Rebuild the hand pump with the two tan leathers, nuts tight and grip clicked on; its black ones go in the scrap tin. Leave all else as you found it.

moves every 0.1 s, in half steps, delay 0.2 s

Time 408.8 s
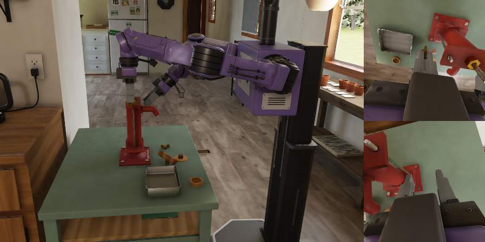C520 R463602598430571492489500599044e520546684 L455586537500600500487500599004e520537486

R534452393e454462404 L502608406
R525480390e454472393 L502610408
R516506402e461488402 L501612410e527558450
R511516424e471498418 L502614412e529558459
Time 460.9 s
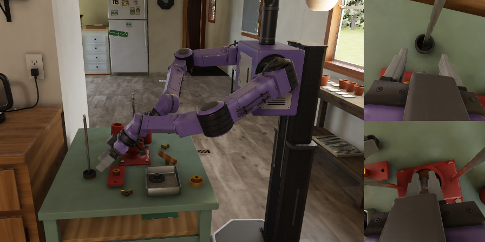C520 R451635568430571490487501599018e505561648 L426643524430571490487500599064e527579478

R518482504 L447532495
R537462508 L453528495
R557442524500504500500 L468518495
R566428543500508500500 L484508499500500500460
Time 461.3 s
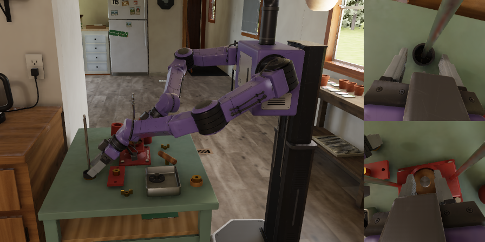C520 R452633569430571490487501599038e505561649 L417648523430571490487500599064e523580485

R558424572500512500500 L494502500500500500460
R541426598502516501538e527454589 L500500500500500500460
R519438618502518501500e536462599 L500500500500500500490
R500454631502520501500e544470601 L500500500500500500490
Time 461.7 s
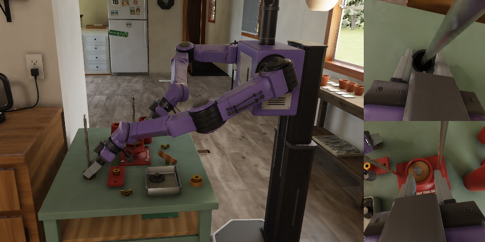C520 R461623576430571493491501600038e506554656 L414649522430571490487500599043e521581490

R484478634500520500500e548486595 L500500500500500500490
R476502631500520500500e549496586 L500498500500500500490
R475516610500516500500e541506565 L500482500
R479522586502512501500e532510549 L498460499
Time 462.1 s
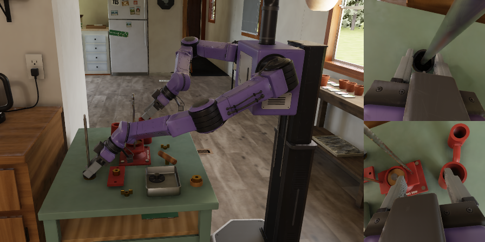C520 R461616596429571500501501600076e513549672 L414649522430571491487500599042e521580490

R486518552502508501500 L500436500e502478475
L500416500e503470472
L500402500e501466471
L500392500e501462471
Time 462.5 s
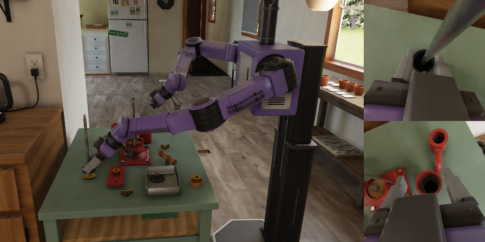C520 R458619609430571505507500600076e518550682 L414643522430571490487500599042e521579488

L500386500
L500386500
L500384500
L500384500
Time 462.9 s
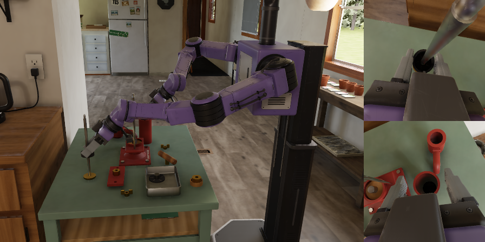C520 R458619610429571506508500600076e519551682 L414626522430571491487500599042e522573483

L500384500e498458489
L500384500e499462491
L500384500
L500388500
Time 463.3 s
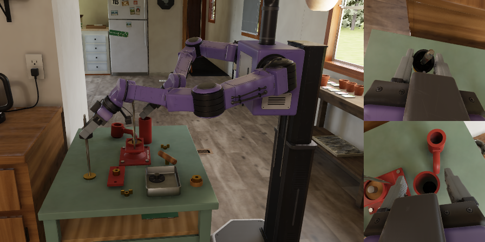C520 R458619610429571506508500600076e519551682 L414608522430571491487500599042e522565480

L500400500
L500418500
L500446500
hold
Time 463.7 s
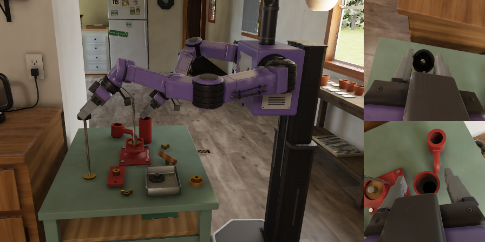C520 R458619610429571506508500600076e519551682 L414590522430571491487500599042e521558479

hold
hold
hold
R500522500 L525488494500508500500e518506472
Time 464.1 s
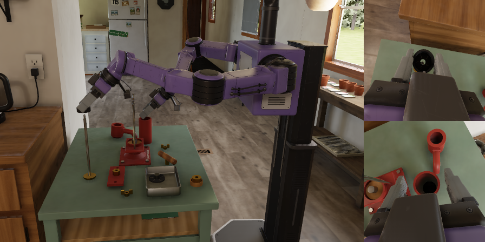C520 R458619610429571506508500600076e519551682 L414585522430571490487500599042e521555479

R500544500 L553482488500516500500e538506443
R500560500 L587492479502528501500e564512412
R500560500 L610512474502534501500e586516396
R503542499 L622544472500540500500e599522396
R503524499500500500460 L623568474500540500500e606526405
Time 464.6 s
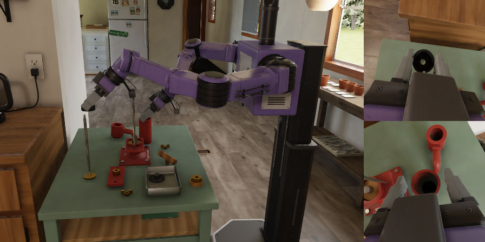C520 R457625610430571506508500600076e518553681 L420584521429571495494500600042e525556473

R502510501500500500460 L618588477501540498500
R500502500500500500460 L615600478501540498500
R500502500500500500490 L613606479501540498500
R500502500500500500490 L611608479501540498500
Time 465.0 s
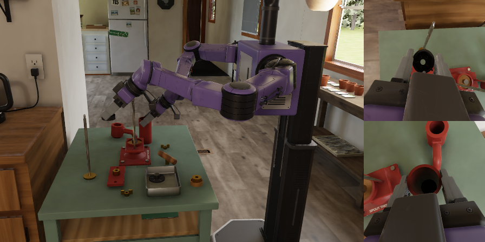C520 R458630610429571506508500600059e517555680 L439592517430570510515500599042e542560457

R500502500500500500490 L610608480503538499500
R500500500 L608608480502538501500
R499488502 L608610480502538501500
R499472502 L606610479500536500500
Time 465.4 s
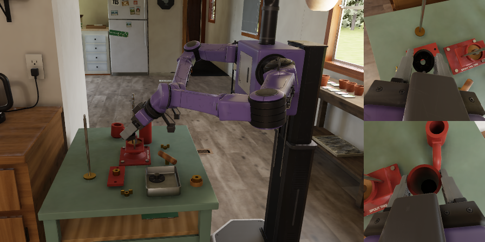C520 R458630610429571506508500600060e517555680 L457609514434571525536500593042e559561448

R500458500 L602614480501536498500
R501448498 L598616480501532498500
R503456499 L579618485502526501500
L557616488500520500500
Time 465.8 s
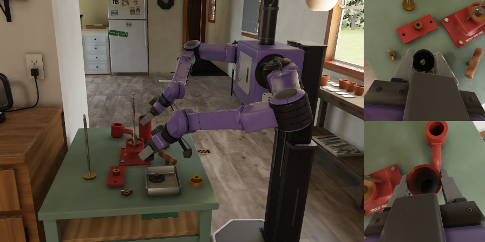C520 R457628610430571506508500600060e517554681 L473627511441571539554499584042e572560445

L534598493
L516574495
L509544499
L504522499
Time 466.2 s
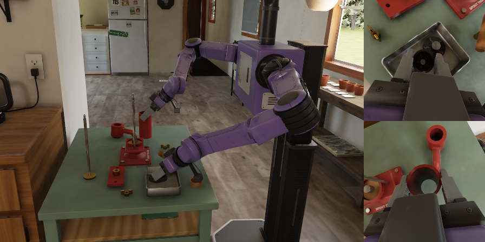C520 R458623610430571506508500600060e518552681 L484645509446570546564498577042e574562444

hold
hold
hold
R511480485500498500500 L502502501500500500514
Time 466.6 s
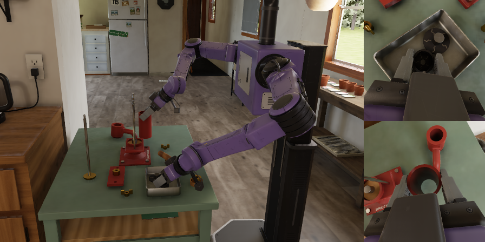C520 R457623610430571506508500600060e518551681 L485650509446571546565499576042e572564445

R522460467500494500500
R532436443499490502500
R538422426499488502500 L503494497
R537420409499486502500e476468458 L513480487
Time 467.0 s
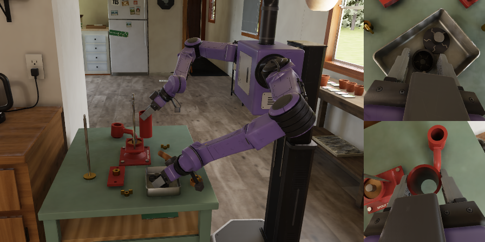C520 R459621608430571505507500600060e518551681 L485651509446571546565499576056e572564445

R531424396499486502500e468472438 L527464477
R520436384499484502500 L541446465502502501500
R506446377499484502500 L555434462502504501500
R486464381499484502500 L568432474500514500500
